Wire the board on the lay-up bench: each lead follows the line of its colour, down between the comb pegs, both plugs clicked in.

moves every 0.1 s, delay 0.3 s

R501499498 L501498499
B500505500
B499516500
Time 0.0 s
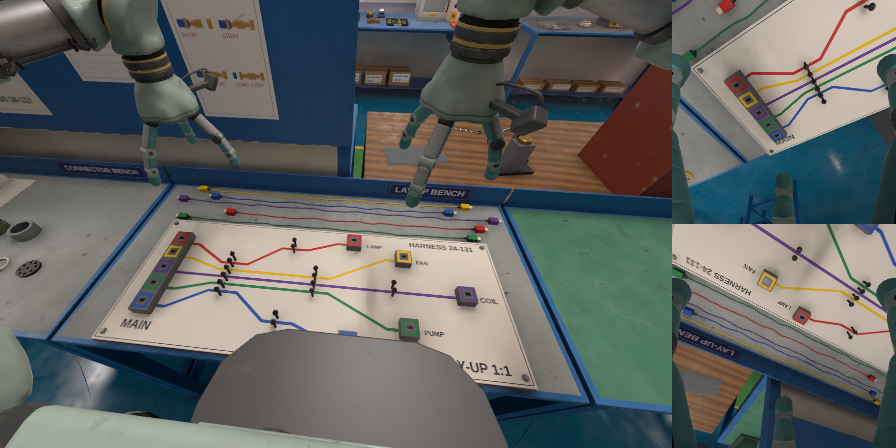C549 R533561331500600500401500510142t500418647i571541647m429541647e594523303 L424576360500600500599500490142t500582647i571459647m429459647e382526304

B498532499
B497544499
B496549499
B496547500
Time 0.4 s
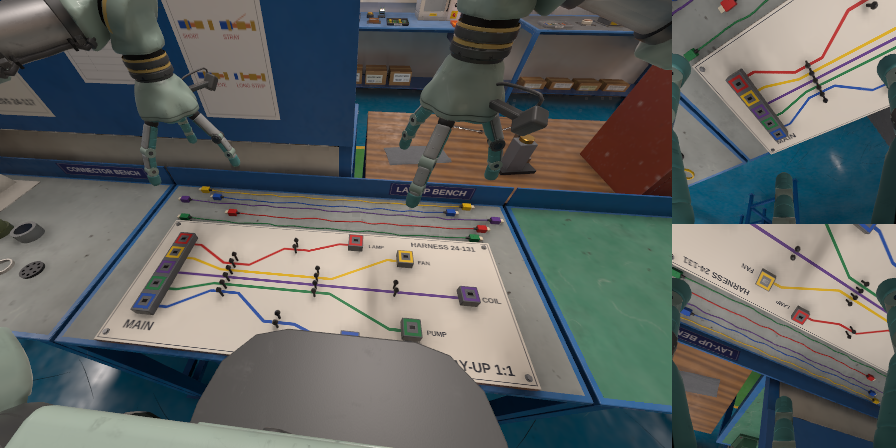C549 R533561331499600500401499510142t500418647i571541647m429541647e591522303 L424575360499600500599501490142t500582647i571459647m429459647e379526304

R501499499 L501499498 B497538499
B499522499
hold
hold
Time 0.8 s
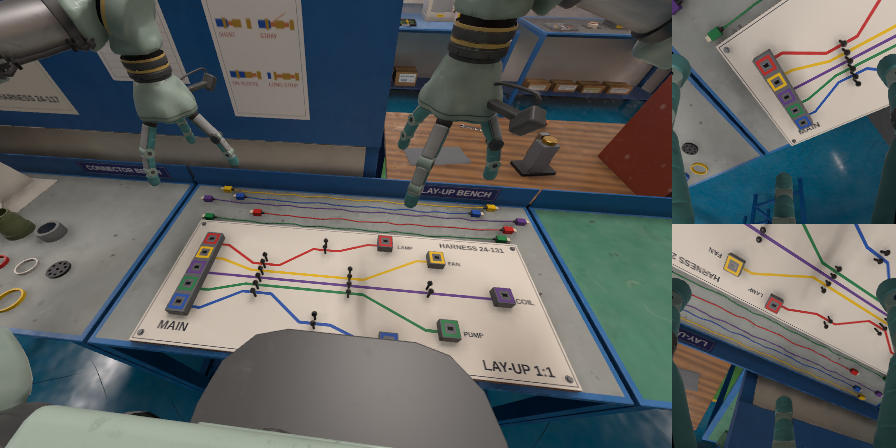C549 R534561331501600500401501510142t500418647i571541647m429541647e597523303 L425576360501600500599499490142t500582647i571459647m429459647e385526304

hold
hold
hold
hold
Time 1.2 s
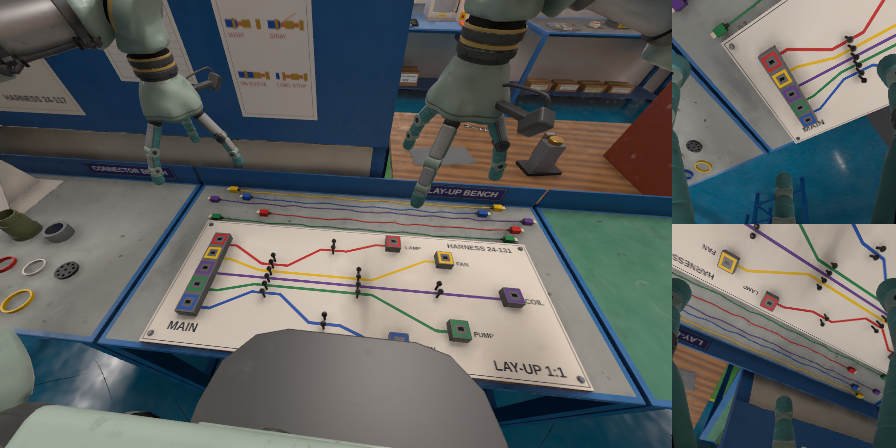C549 R534561331499600500401499510142t500418647i571541647m429541647e594523303 L425575360499600500599501489142t500582647i571459647m429459647e381526305

hold
hold
hold
hold
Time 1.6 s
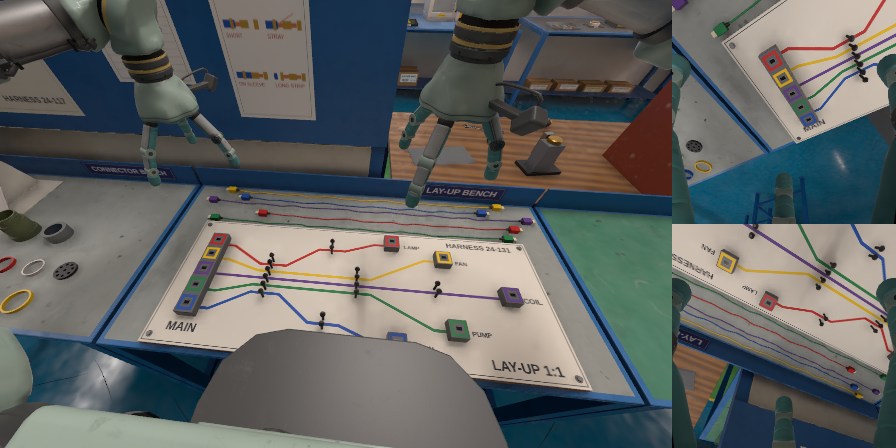C549 R533561331500600500401500510142t500418647i571541647m429541647e595523303 L425576360500600500599500490142t500582647i571459647m429459647e383526304

hold
hold
hold
R500501499 L500501499
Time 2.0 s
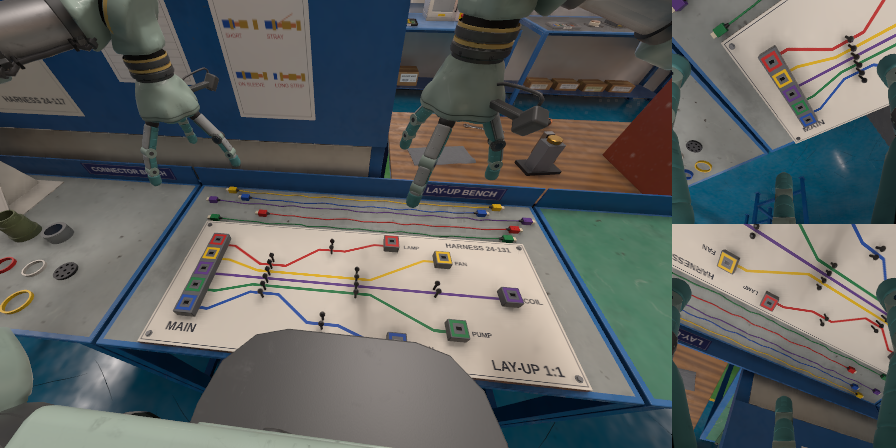C549 R533561331500600500401500510142t500418647i571541647m429541647e594523303 L424576360500600500599500490142t500582647i571459647m429459647e382526304

R501508499e499509501 L501507499e503509503
R502517499e499519501 L502516498e503518503
R502527498e500528501 L502526498e502527503
R501530498e500531501 L501530498e502530503
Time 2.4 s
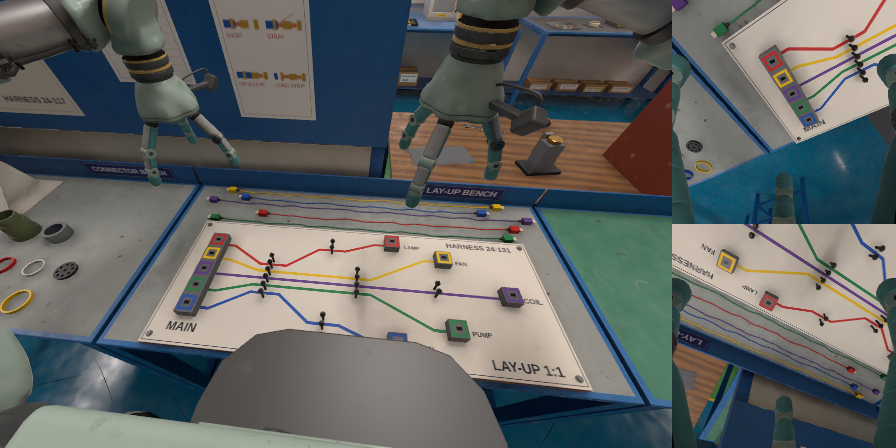C549 R533561332500600500401500510142t500418647i571541647m429541647e594523303 L425576360500600500599500490142t500582647i571459647m429459647e382526305

R501530498e500530501 L501529499e502530503
R500528498e499529501 L500527499e502529503
R501525498e499527501 L501524499e503527502
R501518499e498523500 L501518498e504523502
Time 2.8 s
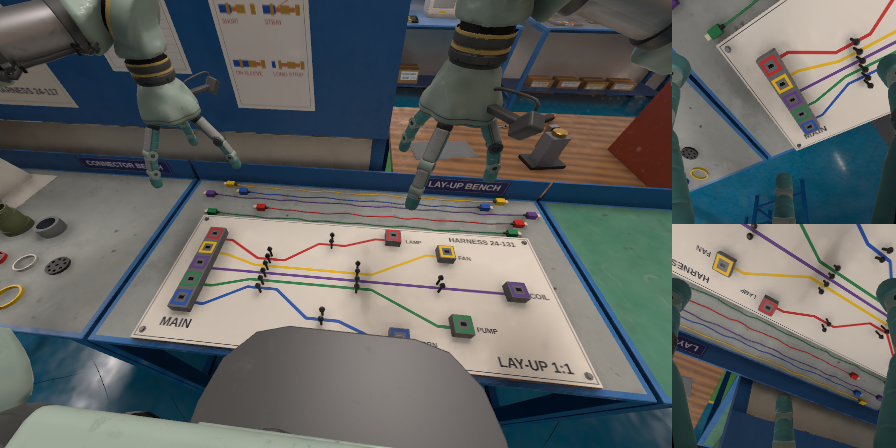C549 R533563331500600500401500510142t500418647i571541647m429541647e595524303 L425577360500600500599500490142t500582647i571459647m429459647e382527305

hold
hold
hold
hold
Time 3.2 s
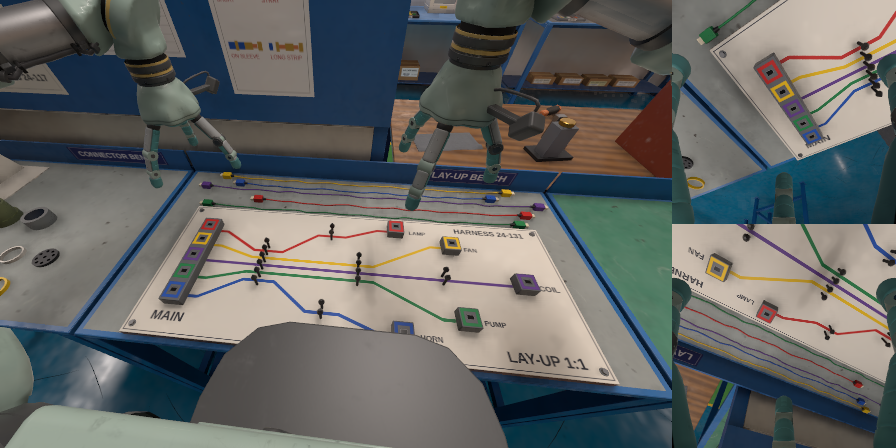C549 R533561331500600500401500510142t500418647i571541647m429541647e594523303 L425576360500600500599500490142t500582647i571459647m429459647e382526304

hold
hold
R505503502t500506500i495497500m505497500 L501502502500492500500t500494500i495503500m505503500
R510507506500500499500t500512500i490494500m510494500 L501504505501483499500t500488500i489506500m511506500
R516511511t500511500i490494500m510494500 L502507509501472499500t500489500i490506500m510506500
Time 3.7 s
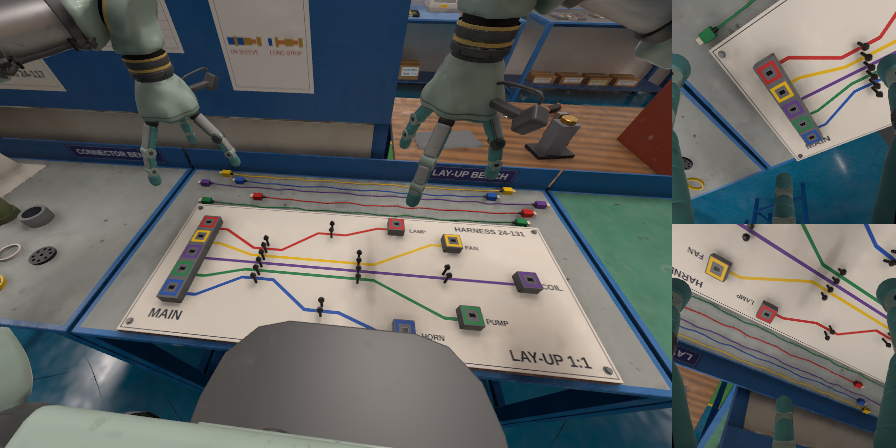C549 R533561332500600500401500510142t500418647i571541647m429541647e594523303 L425576360500600500599500490142t500582647i571459647m429459647e382526305

R520514515500500498500t500509499i491495499m509495499 L503508511501465499500t500491500i491505500m509505500
R522515517t500506500i491495500m509495500 L503509513501461499500t500494500i490506500m510506500
R523516518500499498500t500505500i490495500m510495500 L504510513501459499500t500495500i490506500m510506500
R523516518t500506500i490494500m510494500 L503511513501458498500t500495500i491505500m509505500
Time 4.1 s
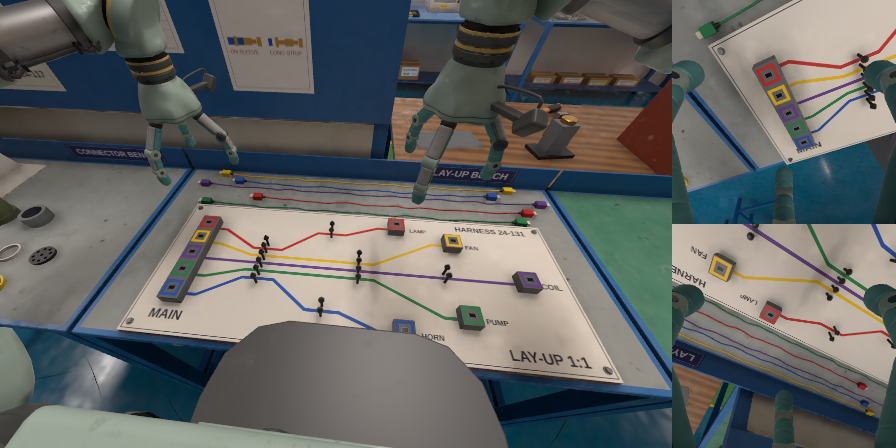C549 R536563334501600500401501510124t500430647i560535647m440535647e596524303 L425577362501600501600499510124t500570647i560465647m440465647e383528306

R523516518500499498500t500507500i490494500m510494500 L503511513501458498500t500493500i490505500m510505500
R523516518t500508500i490494500m510494500 L503511513502458499500t500492500i490506500m510506500
R523516519501500497500t500508500i490494500m510494500 L504510513502458499500t500492500i490506500m510506500
R524517519501499496500t500508500i490494500m510494500 L504510513503458499500t500492500i490506500m510506500
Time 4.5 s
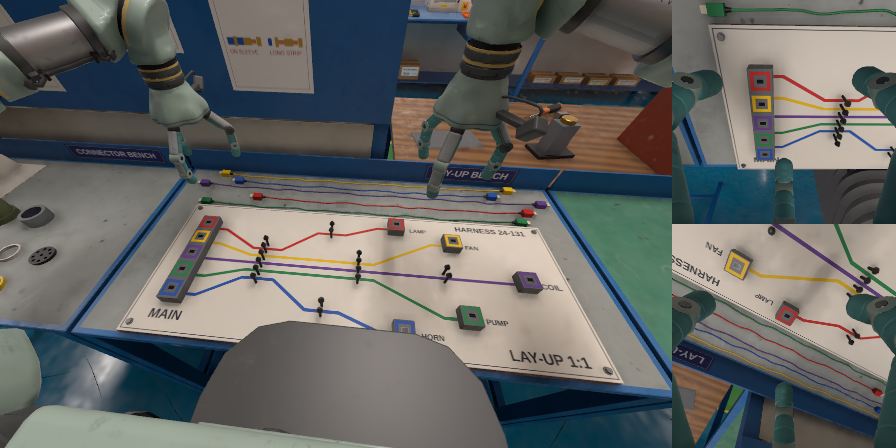C549 R544569340503600499400503509101t500438647i549528647m451528647e599527302 L426581367502600502585497553102t500563647i549471647m451471647e384532309

R525518520500499495500t500508500i490494500m510494500 L504510515505459499500t500492500i490506500m510506500
R527519522500499494500t500508500i489494500m511494500 L504511515506459500500t500491500i489506500m511506500
R528520523500500494500t500511500i489494500m511494500 L504511516507459501500t500490500i489506500m511506500
R529521524500500493500t500512500i489494500m511494500 L504512517508459501500t500488500i489507500m511506500
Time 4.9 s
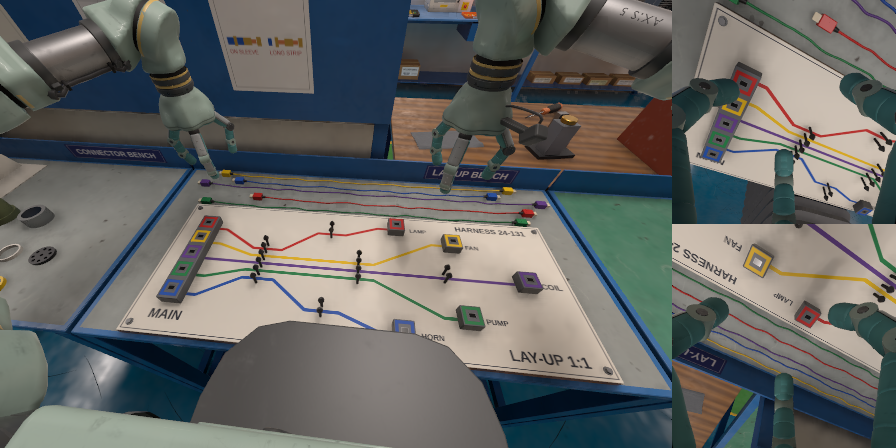C549 R551575347506600500401506509076t500448647i537521647m463521647e600529302 L427585372502600505551495586077t500553647i537478647m463478647e386536311

R529521524500500492500t500512500i490494500m510494500 L505511518509459501500t500488500i490506500m510506500
R530522525500499491500t500512500i495497500m505497500 L505512518510459502500t500487500i495503500m505503500
R530522525500499491500t500513500i496498500m504498500 L505511518510459502500t500487499i496502499m504503499
R530522525500499491500 L505512518510459502500t500493499
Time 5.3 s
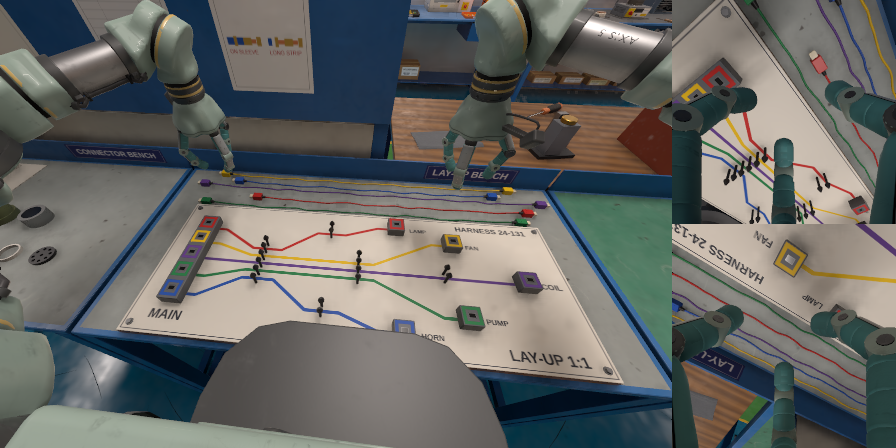C549 R561582355513599499401513508048t500461647i525514647m475514647e599531303 L428589378497599513507488599049t500540647i525486647m475485647e389540314

R530522525500499491500t500511496i483490492m517490492 L505512518510459502500t500489496i483510492m517510492
R531523526500499490500t500503500i499499500m501499500 L505514519510459502500t500497500i499501500m501500500
R533524527502499490500t500511496i488493494m512493494 L505515519511460503500t500498501
R534526528503498489500t500499502i508504503m492504503 L506518521512460504500t500494499i495503498m505503498
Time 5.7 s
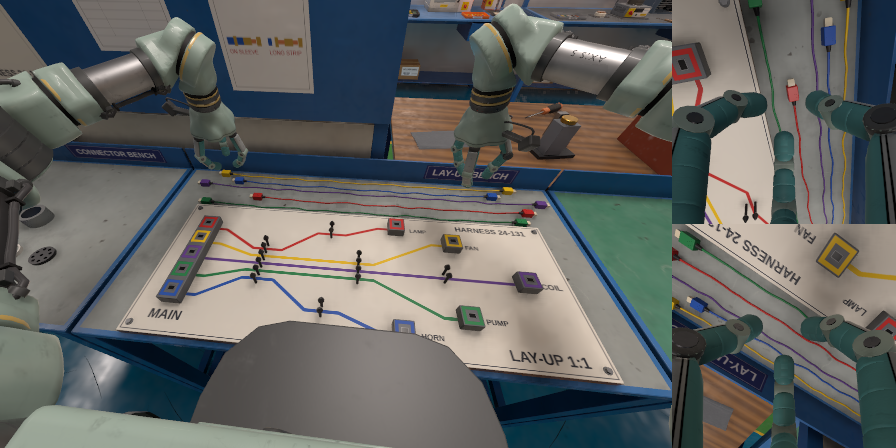C549 R570589363523597498403523507031t500475647i519511647m481511647e596533306 L429593385487597520463477590032t500527646i520489646m480489646e394543318

R537527530505498488500 L507521522513461506500t500480490i476514484m524514484e541509521
R539529532506496487500 L507524524513461507500t500500501i503498501m497498501e549503521
R539529533508496486500 L507525525514462508500t500507504e555505521
R535526528507496488500 L506522522513467507500e554505518
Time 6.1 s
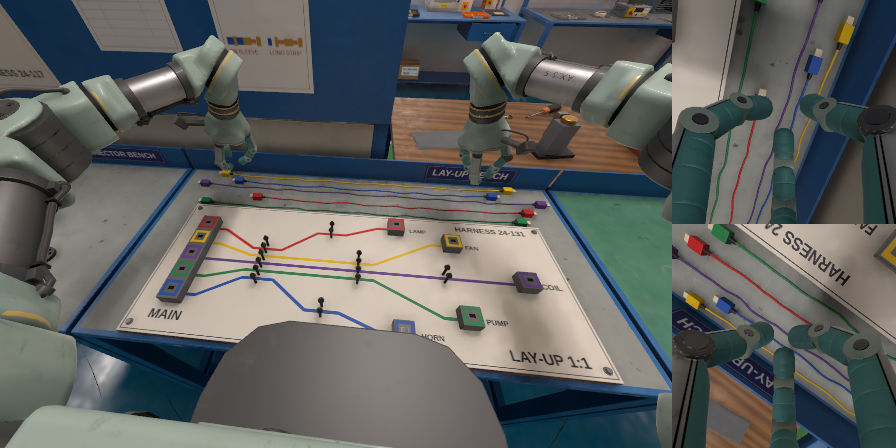C549 R582597373534594500406534506017t500481645i513508644m487508644e592538309 L430599392474594523428466561016t500519645i513493644m487493644e403547323

R527519522506497490500 L505516517510475506500e547509514
R516511512504498494500 L502509509506485504500i503498501e532506508
hold
hold
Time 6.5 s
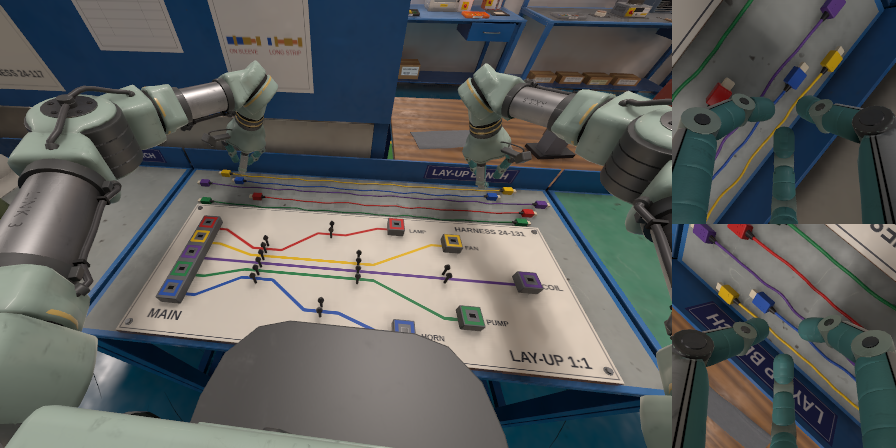C549 R594607384547588508412546505028t500478647i519511646m481511646e588546312 L432607400457588521414453522025t500521647i517490646m483490646e419547329

L499499498501499500500
hold
R500499499
hold
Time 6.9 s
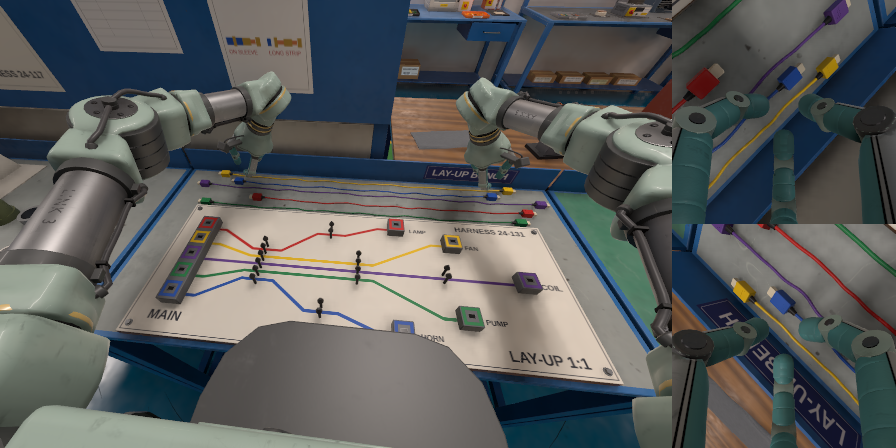C549 R597609386550586511413550506028t500478647i519511646m481511646e588547312 L432609401453586520414450512028t500522647i519489646m481489646e422548330

hold
hold
hold
hold
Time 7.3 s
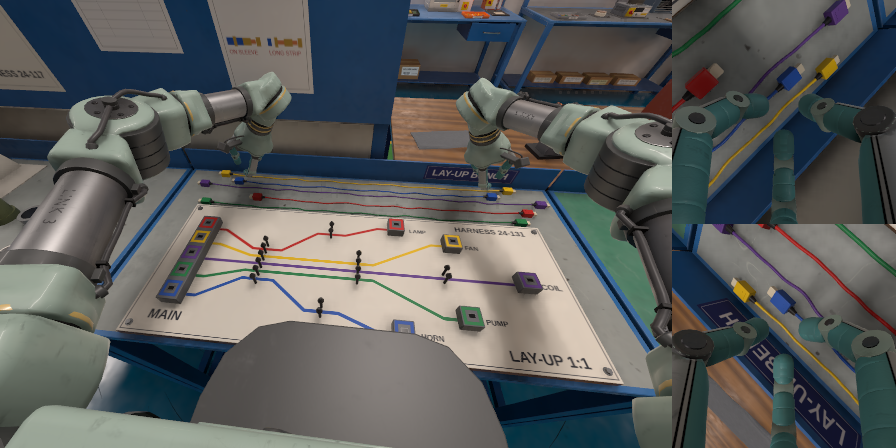C549 R597609386550586511413550505028t500478647i519511646m481511646e588548312 L432609402453586520414450511028t500522647i519489646m481489646e422548330

R500497497 L499497498
R500497496
hold
hold
R500498498 L500498498
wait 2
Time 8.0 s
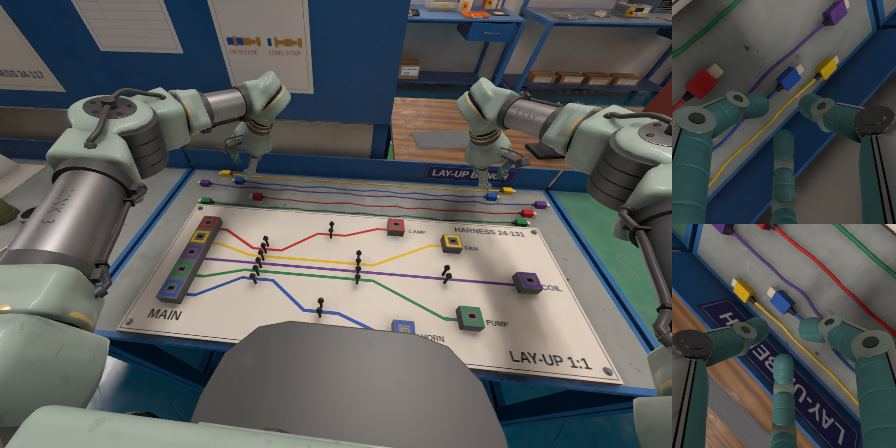C549 R597609386550586511413550505028t500478647i519511646m481511646e588547312 L432609401453586520414450511028t500522647i519489646m481489646e422548330

R511510502 L488510505
R524522505500501500500 L476522511
R535533508 L466533517
R535534509 L465535518500499500500
R525529506 L474530513
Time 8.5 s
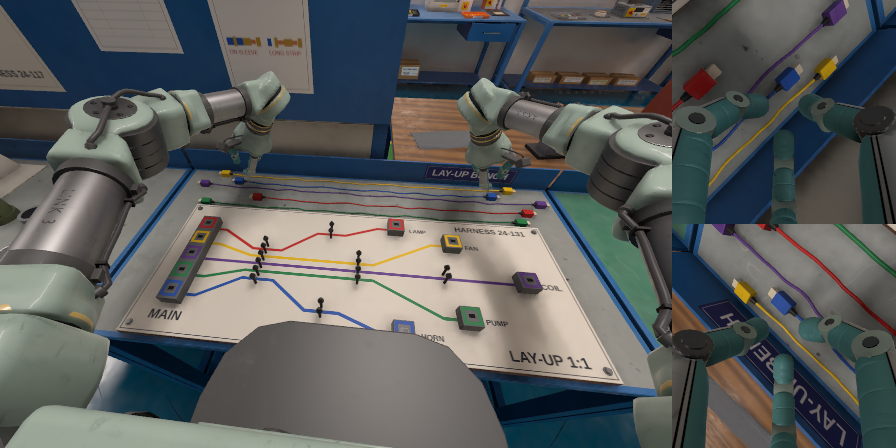C549 R600612387550586511413550506029t500478647i519511646m481511646e588550312 L429611403453586520414450511028t500522647i519489646m481489646e422550330

R514522502 L485522505
R504515498501501500500 L496515500
R500510497 L499509497
L500505498
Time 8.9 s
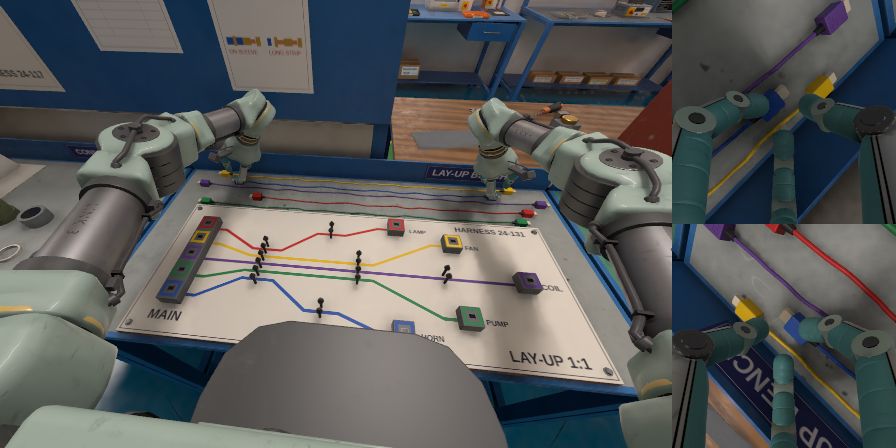C549 R610623389550586510413549506029t500478647i519511646m481511646e585558313 L419623408453586519414450511028t500522647i519489646m481489646e424559330

hold
L500500498
hold
hold
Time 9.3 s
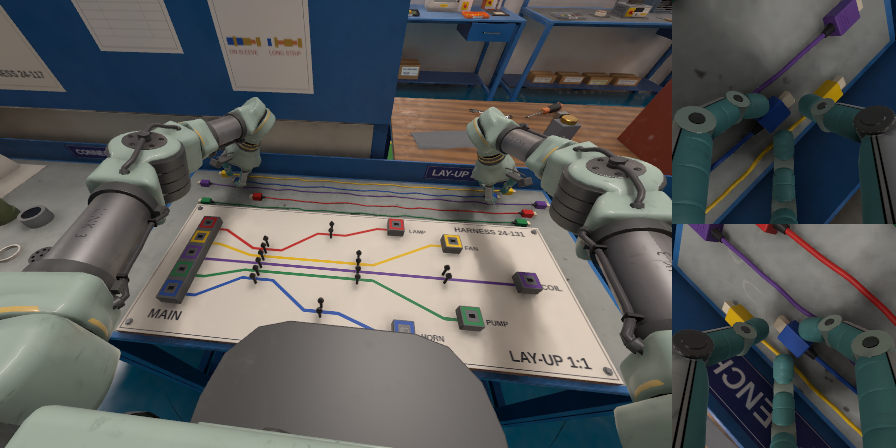C549 R610625390550586510413549507029t500478647i519511646m481511646e584560314 L419625409453586520414450510028t500522647i519489646m481489646e425561330

hold
L500498497
R500498496 L500498496
hold
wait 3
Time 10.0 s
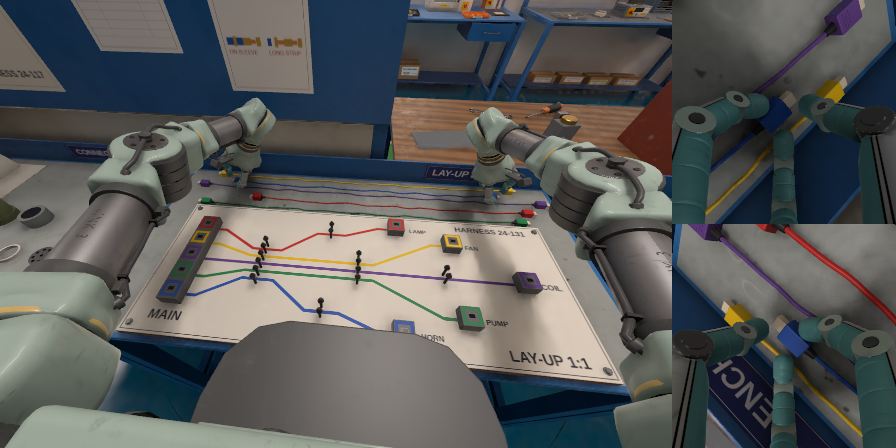C549 R610625389550586510413549507029t500478647i519511646m481511646e585560313 L420625408453586520414450511028t500522647i519489646m481489646e425561330

R498499498t500506500i496498500m504498500 L501499498t500494499i496502500m503502500
hold
R497500498t500506500i496498500m504498500 Lt500495500i496502500m503502500
R498499498500499500500t500501500i499500500m501500500 L500499497500501500500t500498500i496502500m504502500
R499499497500493499500t500503498i497498498m503498498 L500499497500507500500i498501499m502501499
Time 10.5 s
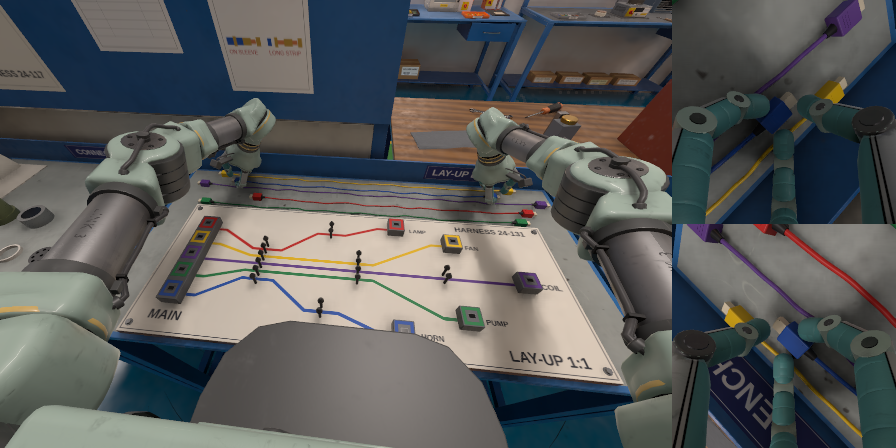C549 R609625389550586510413549507022t500482647i517510647m483510647e585560314 L420625408453586520414450511022t500517646i517490647m483490646e425561330

R499499497499487498500 L500500497500513502500t500499499i497502498m503501498
R500500496499481496500t500503499i496498499m504498499 L500500497500519504500
R499500496498479493500i496499499 L501501496500521507500
R497503497497486486500 L502503496499514514500e507502503
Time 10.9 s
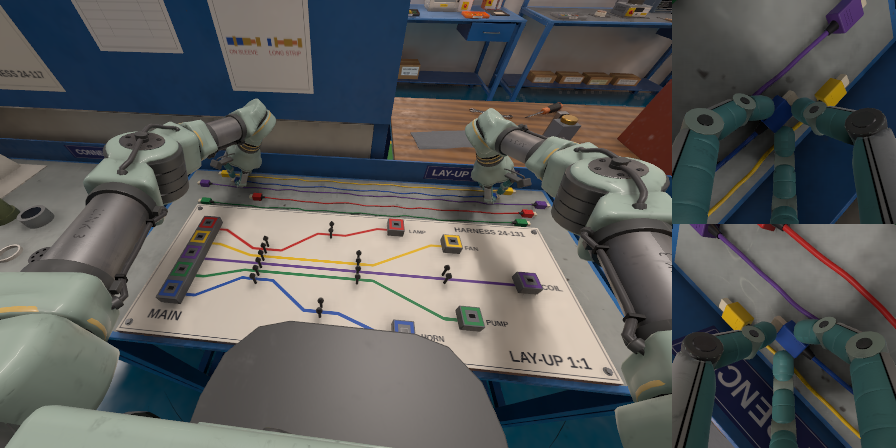C549 R609626389550586513413550502017t500486645i516508646m484508646e587560312 L420626408454586522415450516018t500515646i516492646m484492646e422560330

R496506498495496480500e468508514 L503506497499504521500i498500499m502500500e535506507
R495508499496504478500 L504507499500496523500
R496507500497506480500 L504506500501494519500
R497503499498505487500 L502503499501495512500i498499500m503500499
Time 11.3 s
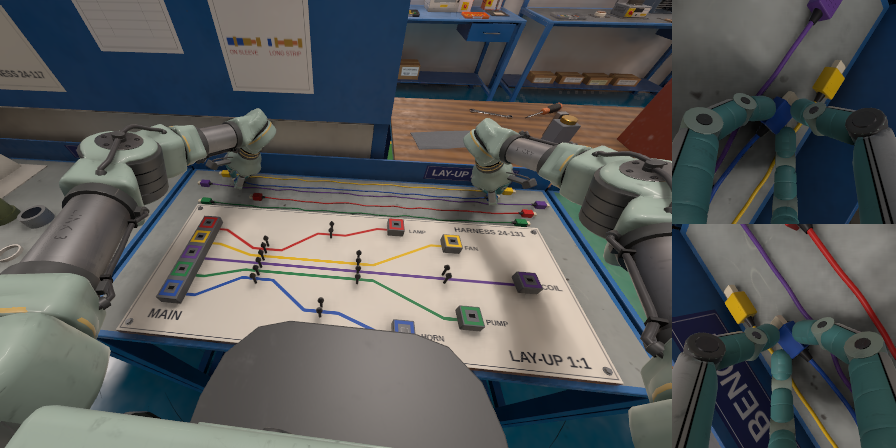C548 R609626390558579519422560486015t500487645i515507646m484506646e590559312 L420627408447579530426440530017t500515645i515493645m484492646e420560330

L501502498
hold
hold
hold
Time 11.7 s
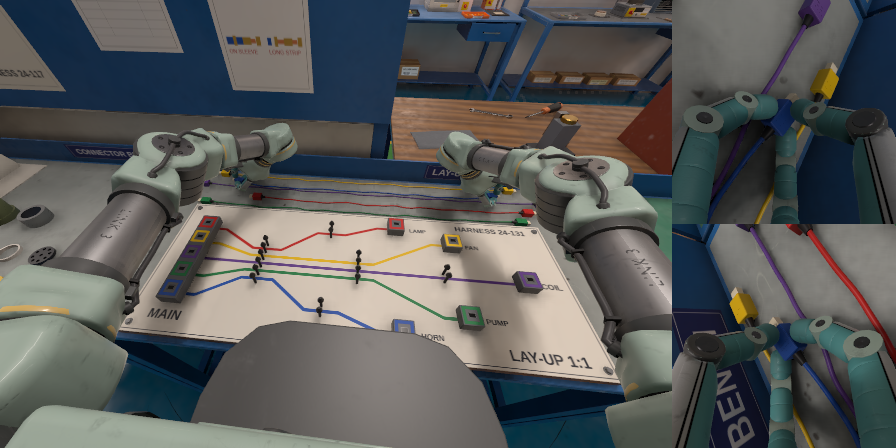C549 R608627390572568513433573487015t500487646i515505645m484506646e578562316 L421627408433569527436427526016t500515645i515495645m484493645e432562331

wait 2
Rt500503499i493500498m507499497 Lt500497499i494499498m505501498
Rt500507497i488497495m512496494 Lt500493497i489502496m511504496
Rt500511495i484494492m517493491 Lt500490495i484505492m515506492
Rt500510495i484494492
Lt500492496m515506492
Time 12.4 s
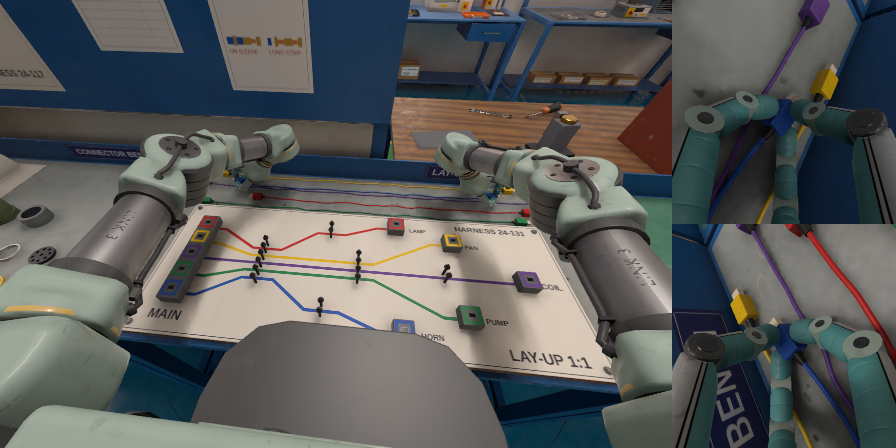C549 R608628390572568513433573488013t500488645i515505645m485506646e578563316 L421628408432568527437427525014t500513645i515496645m485494645e433563331

Ri484494492 Lt500493497
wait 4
R498488493 L499491493
R496474488 L499481488
R495455482t500506497i486496493m514495493 L499466482
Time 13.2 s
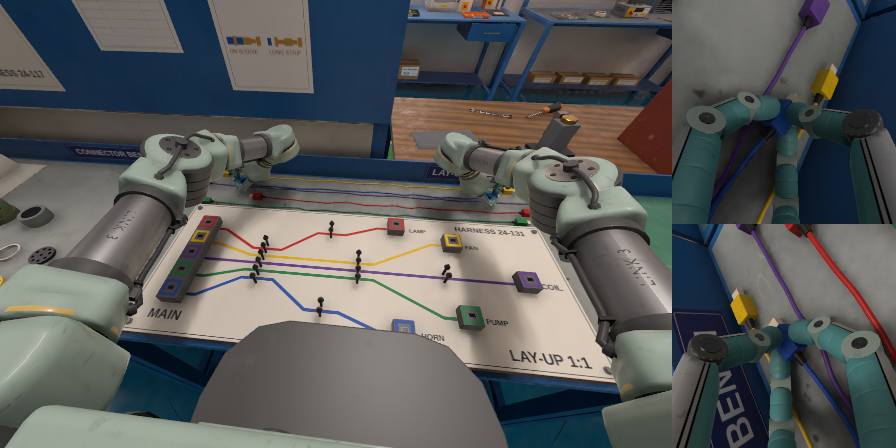C549 R608627390572568513433574488011t500490644i514505645m485505646e577563316 L421628408432568527437427525011t500510644i514496644m486495645e433563331

R495442477t500503499i489497495m512497495 L499456477
R494435474 L499450473
R494434473t500505498i487496494m514495494 L499450472i485505493
R493437472t500506497i485495493m516494492 L499454471497501499500
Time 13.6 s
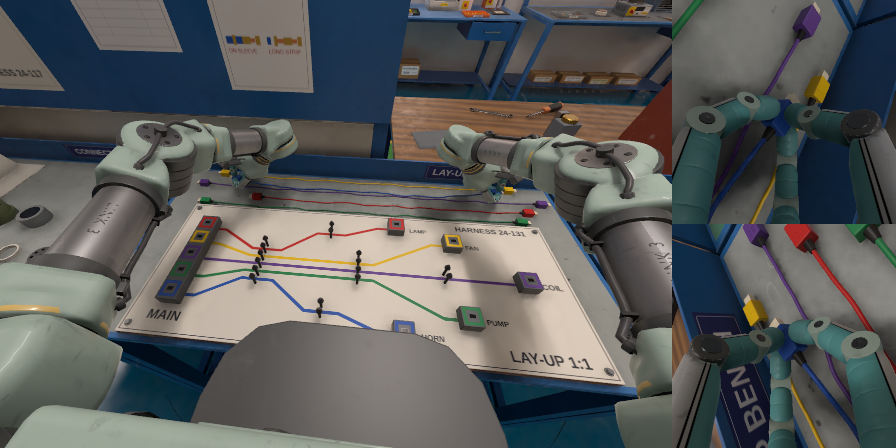C549 R607617385572568513433573488010t500491644i514505645m485505646e585551313 L421620403432568527437427525010t500509643i514496644m486495645e425554330

R493442470500501501500t500507496i484494492m517493491 L498459469495503497500
R492449466500502502500i484494491 L497466465490507494500
R491455462500503504500 L495472461486510491500
R491463458499504505500 L493480456481514488500
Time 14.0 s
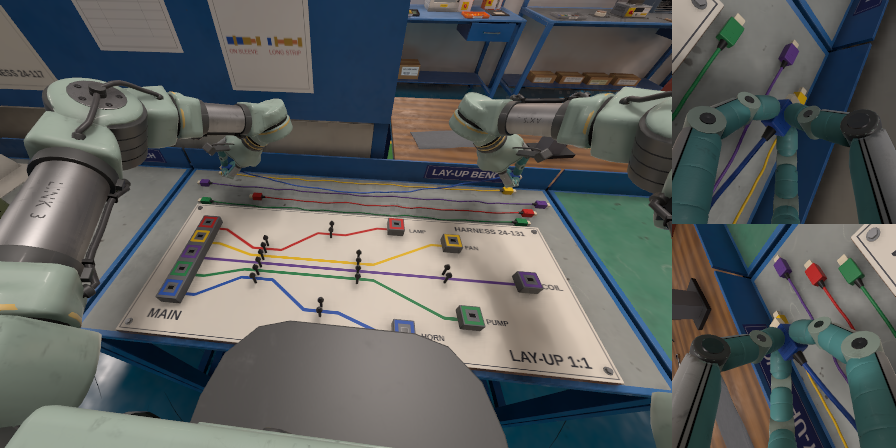C549 R605596377572568513433573488010t500492644i514505646m485505646e592534308 L421605395433570527436428528010t500509643i514496645m486495645e416540328

R492468455499505506500 L492487453478516486500
R493472453499506506500 L491491451475518485500
R492474453499506506500i484494491 L492493451474519484500
R492475453499506506500 L492494451473519484500i484505492
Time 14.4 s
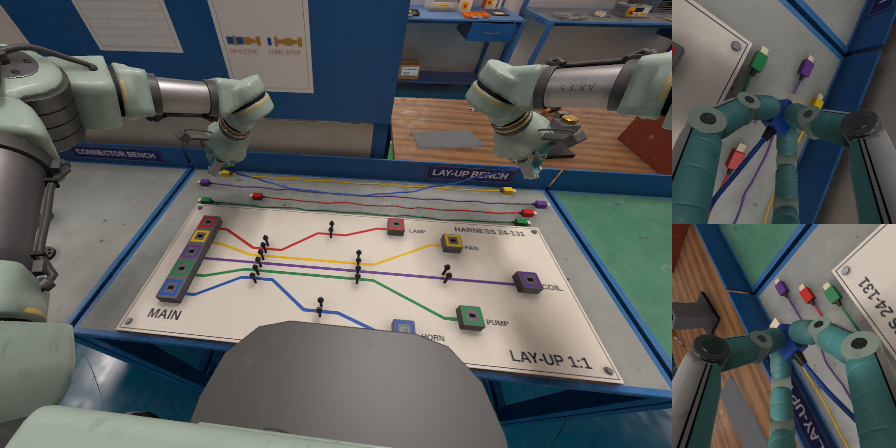C549 R601582362568572510428569491010t500492644i514505646m485505646e598522300 L419597380448583520434446552010t500509643i514496645m485495645e402531320

R491475452499506506500 L492494451473519483500
R490475452500506506500 L492494451473519483500
R490475452500506506500 L492495451473519483500
R488476453500506506500 L492497451473520483500
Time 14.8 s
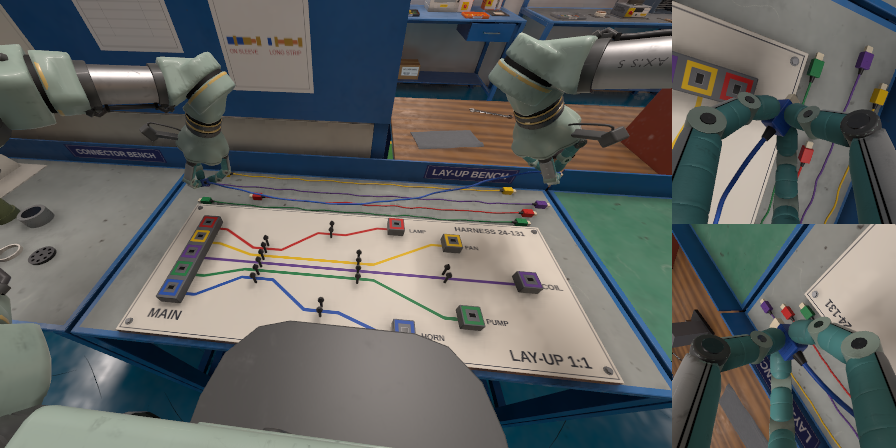C549 R599575349564576506424565495010t500492644i514505646m485505646e604514291 L417596365464593505440473575010t500509643i514496645m485495645e390529312

R487476454499506506500 L492499451473520483500
R486478456499506506500 L492503451474520483500
R485479458499505506500 L492506451474520483500
R483481460499505506500t500503498i486496493m515494492 L492511451474519484500
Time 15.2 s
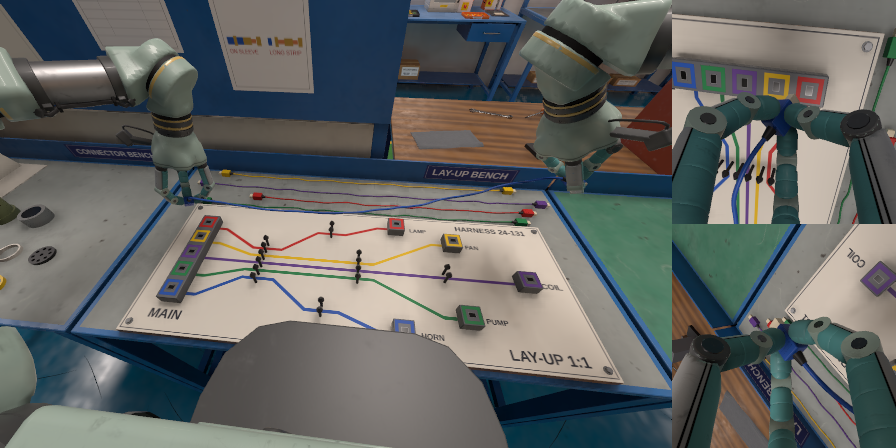C549 R595568333559580502420559500010t500492644i514505646m485505646e609509283 L415596349481597482457509590010t500509643i514496645m485495645e381529305

R482482461499505506500t500502499i487496494m514495493 L493514451473519484500
R482483462499505505500i488497494m513496493 L493517451473520484500
R482484464500505505500t500502499 L494519453474519484500
R482486469500504504500m513496494 L495522459478516486500
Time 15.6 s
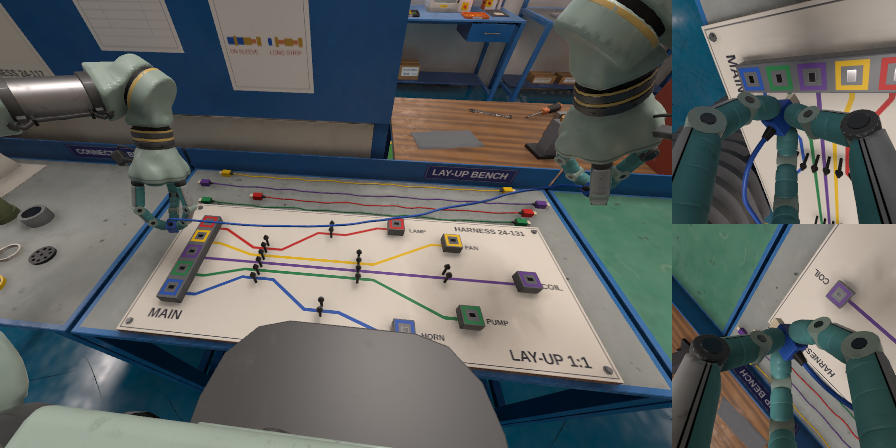C549 R589561320554584499416554504010t500492644i514505646m485505646e612505276 L412599332492590457482541589010t500509643i514496645m485495645e377532302

R483489476500503504500 L496525468483512489500
R486493486 L498524480490508493500e500522506
R489497494 L499521491495504497500e500520505
R493499498 L500513497
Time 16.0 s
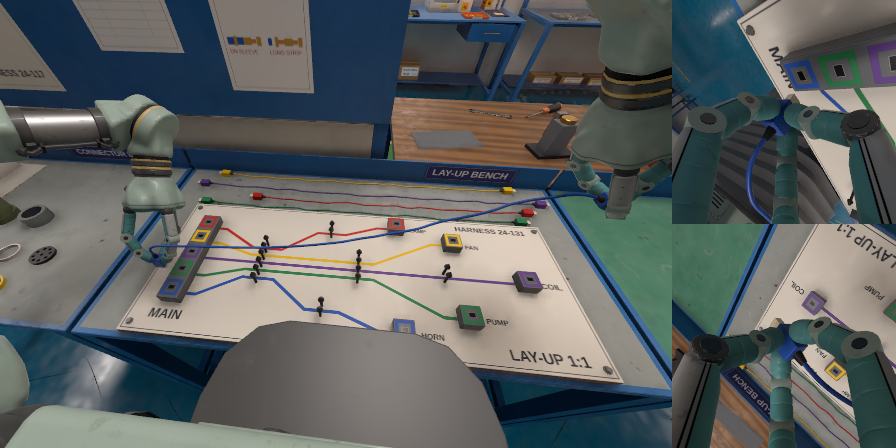C548 R583557310550587496414550508010t500491644i514505646m485505646e612503273 L411606318496576436507565576010t500509643i514496645m485495645e375537302

hold
hold
hold
hold
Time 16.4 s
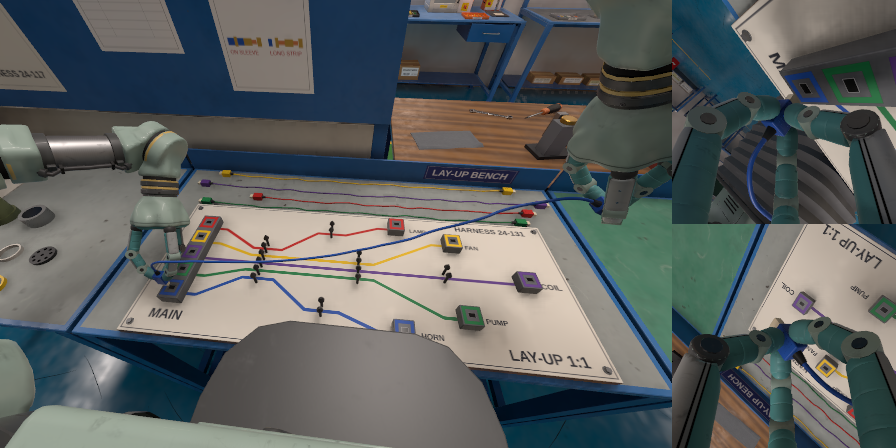C549 R580557308549587496413549508010t500491644i514505646m485505646e612503274 L410612316495573432511568573010t500509643i514496645m485495645e375542302

hold
hold
hold
R501500500 L501499501
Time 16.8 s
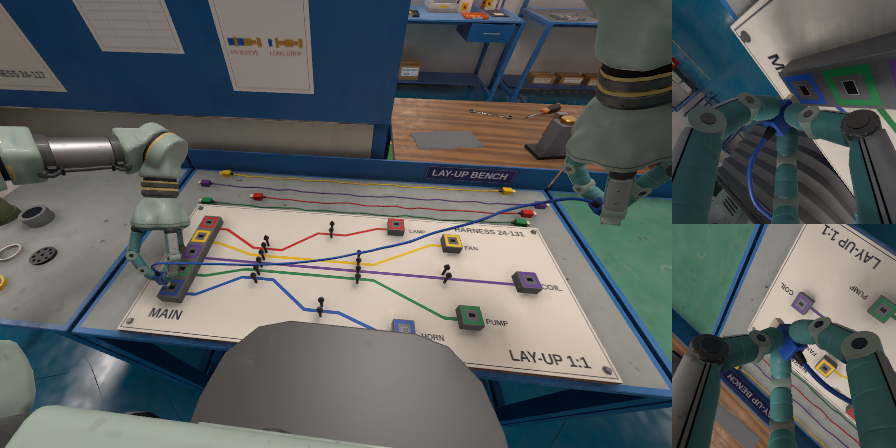C548 R580557308549587496413549508010t500491644i514505646m485505646e611503274 L410612316495574432511568573010t500509643i514496645m485495645e374542302

R502500501 Lm516505493
hold
Lm516505492
hold
